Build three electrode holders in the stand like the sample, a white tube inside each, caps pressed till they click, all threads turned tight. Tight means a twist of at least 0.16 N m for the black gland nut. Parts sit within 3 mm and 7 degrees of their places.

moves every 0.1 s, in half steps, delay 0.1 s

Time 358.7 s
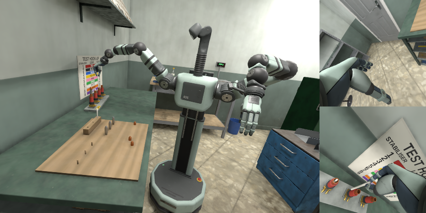C520 R375554559501600500402501518000t513532604i514547605m505537557r492534551e462497530 L582553373500600499541501591081t513510603i518411604m503411605r489410602e650501430

R496514526
R501504508
hold
hold
hold
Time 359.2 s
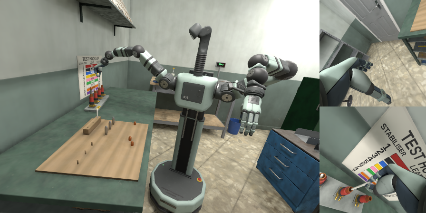C520 R374557563501600500402501518000t513532604i514547605m505537557r492534551e461499532 L582553373500600499541501591081t513510603i518411604m503411605r489410602e650501430

hold
hold
R504496500
hold
hold
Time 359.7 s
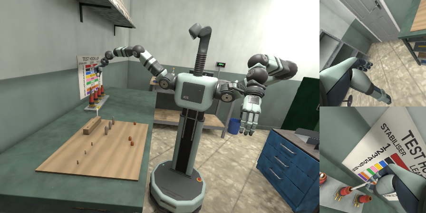C520 R374557564501600500402501518000t513532604i514547605m505537557r492534551e461499532 L582553373500600499541501591081t513510603i518411604m503411605r489410602e650501430

hold
R504500504500500504500
R506504504498500506500
R506508502
R504512502500500502500
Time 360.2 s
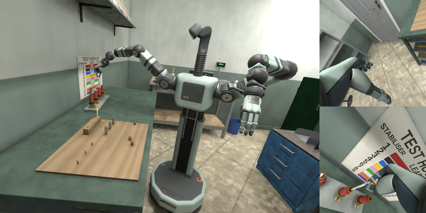C520 R374558564498600499402498518000t513532604i514547605m505537557r492534551e461498531 L582553373500600499541501591081t513510603i518411604m503411605r489410602e650501430

R502518502
R502522502
R504530502
R504538502
R504542500
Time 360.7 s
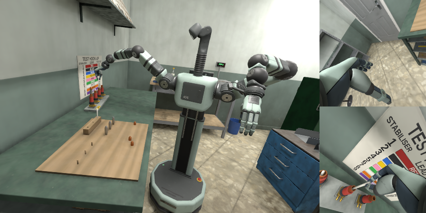C520 R374567564498600500402498518000t513532604i514547605m505537557r492534551e460500530 L582553373500600499541501591081t513510603i518411604m503411605r489410602e650501430

R504542500
R502542500
R502538502e485520493
R504532504
R504524502
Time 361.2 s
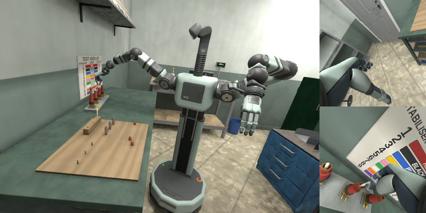C520 R374577564498600500402498518000t513532604i514547605m505537557r492534551e456504529 L582553373500600499541501591081t513510603i518411604m503411605r489410602e650501430

R504516500
R504510500
hold
R502500502
hold
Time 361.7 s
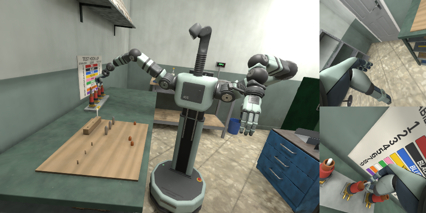C520 R374579564498600500402498518000t513532604i514547605m505537557r492534551e456506529 L582553373500600499541501591081t513510603i518411604m503411605r489410602e651501430

hold
hold
hold
R504496500
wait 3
R502500500t501502500i500498500
R502502500t500501500i500499500
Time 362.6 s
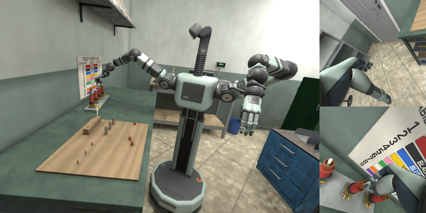C520 R375579564498600500402498518000t513532604i514547606m505537557r492534551e456505529 L582553373500600499541501591081t513510603i518411604m503411605r489410602e650501430

Rt500499500i500501500
hold
R504496502t500499500i500501500
R504492502t500498500i500502500
R502486502t500495500i500505500
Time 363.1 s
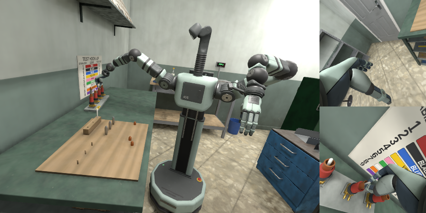C520 R375579564498600500402498518000t513530605i514548606m505537557r492534551e456505529 L582553373500600499541501591081t513510603i518411604m503411605r489410602e650501430

R504478498t500491500i499509500m500500502r500500502
R512470479500502500500t500493500m500499503r500500503
R520464454500504500500m500499503r500500504
R530470425500506500500t500498500m500500502
R537480407500506500500m500500502
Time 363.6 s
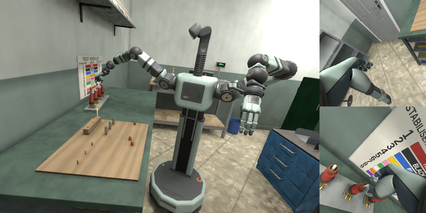C520 R378572555498600500402498521012t513522604i513557606m505536561r492534555e460499520 L582553373500600499541501591081t513510603i518411604m503411605r489410602e650501430

R540488398500506500500
R540490400500506498500m500500501
R540490402500508498500
R540488402500508498500
R540488398500506498500
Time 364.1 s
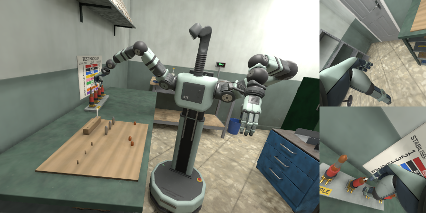C520 R387570531498600500404498526013t513522605i513557606m505536562r492534555e471492497 L582553373500600499541501591081t513510603i518411604m503411605r489410602e650501430

R540492398500506498500
R540502400500508500500e552506428
R538510403500508500500e549514430
R538516401498506498500e547516436
R538518401498506498500
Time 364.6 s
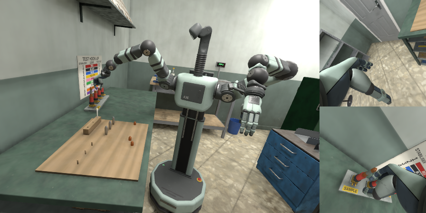C520 R398571501499600500406499533013t513522605i513557606m505536562r492534555e485494479 L583553373500600499541501591081t513510603i518411604m503411605r489410602e651500430

R539518405500508498500
R538518401500508498500
R538518401500506500500
R538520403500506500500
R537518405500506498500
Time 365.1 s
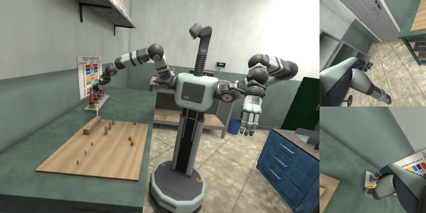C520 R408577475500600500408500539013t513522605i513557606m505536562r492534555e497499467 L583553373500600499541501591081t513510603i518411604m503411605r489410602e651501430

R535520409500506498500
R526526430500506500500
R519532456
R507522483
R502508498
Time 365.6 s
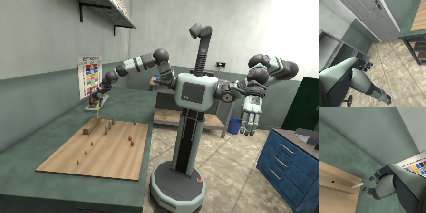C520 R414583459500600501410500543013t513521605i513557606m505536562r492534555e502504462 L583553372499600499541501591081t513510603i518411604m503411605r489410602e651501430

hold
hold
hold
hold
R498500502
R496500502
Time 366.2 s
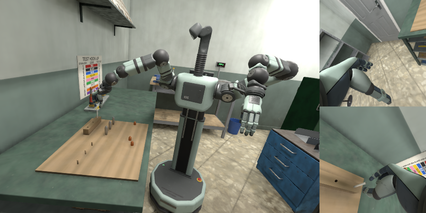C520 R414583459500600501409500542013t513521605i513557606m505536562r492534555e501504462 L583553373499600499541501591081t513510603i518411604m503411605r489410602e651501430

hold
hold
hold
R500504502
R498510502
R496518502
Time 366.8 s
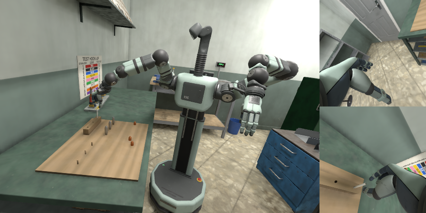C520 R413584459500600501409500542013t513521605i513557606m505536562r492534555e501504462 L583553373499600499541501591081t513510603i518411604m503411605r489410602e651501430

R498520502
R500518502
R500510502
R500504502
hold
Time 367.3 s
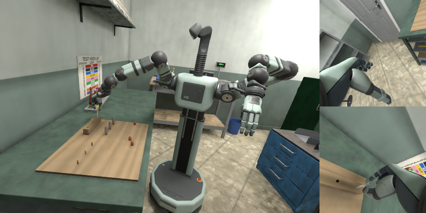C520 R413588459500600501409500542013t513521605i513557606m505536562r492534555e499506461 L583553373499600499541501591081t513510603i518411604m503411605r489410602e651501430

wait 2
Rt500504500i500495500
Rt500505500i500494500
Rt500505500i500494500
Rt500505500i501493500
Rt500504500
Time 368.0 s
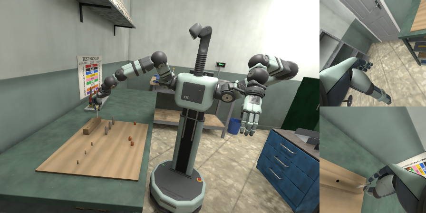C520 R413588459500600501409500542004t513527605i513551606m505536562r492534555e499506461 L583553373499600499541501591081t513510603i518411604m503411605r489410602e651501430

Rt500504500i500497500
Rt500504499i500495498
Rt500502500i500500499
R500496502
R500488502i500501500
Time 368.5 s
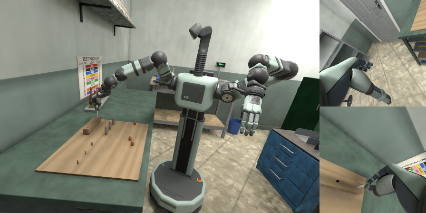C520 R413588459500600501409500542000t513530605i514547605m505536562r492534555e499506461 L583553373499600499541501591081t513510603i518411604m503411605r489410602e651501430

R500476502t500503499i500497499
R502464502t500505498i500494498m500500498r500500498
R502456504t500505498m500500497e511486507
R502450504i501495499r500500498e511484509
R500458502m500500497r500500498e507486507
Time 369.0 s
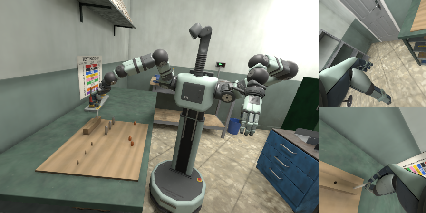C520 R413579459500600501409500542000t513532604i514547605m505536560r492534553e502502463 L583553373499600499541501591081t513510603i518411604m503411605r489410602e651501430

R500478502r500500498e500494504
R500494502500502498500m500500498r500500498e498502500
R500500502
Rm500501498r500501498
hold
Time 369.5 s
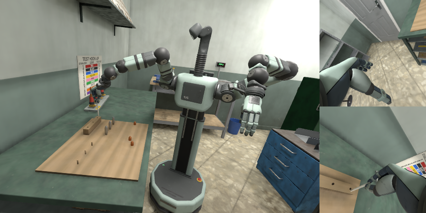C520 R413576459501600501410501543000t513532604i514546605m505536557r492534551e502501464 L583553373500600499541501591081t513510603i518411604m503411605r489410602e651501430

R497492514
R490478531
R482472556498502500500
R475474584498506500500
R470480601500506500500
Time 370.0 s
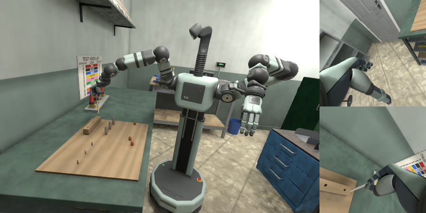C520 R411572467501600500410501544000t513532604i514546605m505537556r492535549e500497468 L583553373499600499541501591081t513510603i518411604m503411605r489410602e651501430

R466482605500506500500
R466484607500506500500
R466484607500506500500
R466482607502506500500
R468482607500506502500
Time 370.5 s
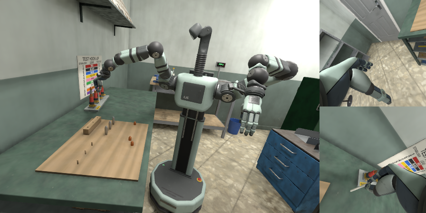C520 R402567494501600500413501549000t513532604i514546605m505537556r492535549e489493477 L583553373499600499541501591081t513510603i518411604m503411605r489410602e651501430

R468482605500506502500e457494540
R468482605500506500500e453498542
R468482605500506500500
R468482607500506500500
R468482605500506500500
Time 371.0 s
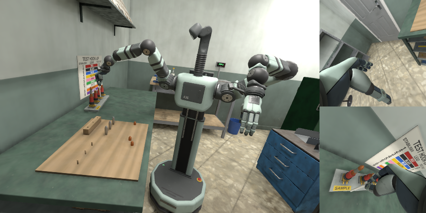C520 R393563522501600500416501554000t513532604i514546605m505537556r492535549e477491490 L583553373499600499541501591081t513510603i518411604m503411605r489410602e651501430

R470482605500506502500
R470482607500506502500
R468482605500506500500t501504499
R468482605502506500500
R470482605502506502500
